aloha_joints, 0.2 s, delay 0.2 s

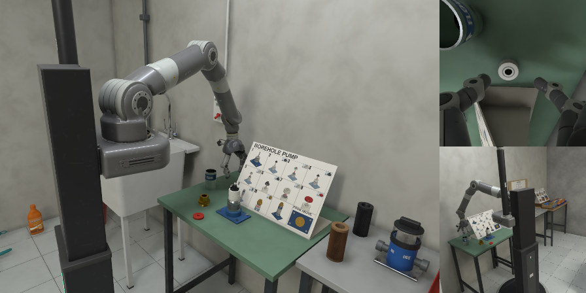R joints -25 64 2 77 -23 44 11, 653 259 95, 6 -8 -100, 98 21 4, 70, tips 0 -48 176, 30 125 157, 0 45 178, -30 123 158. Torso joints 937. Base. Camera -174 -838 659, 53 79 -30, 84 -55 4
[-0.432, 1.122, 0.032, 1.352, -0.402, 0.761, 0.197, 0.46, 0.000, -0.048, 0.176, 0.030, 0.125, 0.157, 0.000, 0.045, 0.178, -0.030, 0.123, 0.158, 0.937, 0.000, 0.000, 0.000]

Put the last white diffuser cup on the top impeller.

[-0.407, 1.128, 0.031, 1.376, -0.397, 0.723, 0.190, 0.46, 0.000, -0.048, 0.176, 0.030, 0.124, 0.157, 0.000, 0.046, 0.178, -0.030, 0.125, 0.157, 0.937, 0.000, 0.000, 0.001]
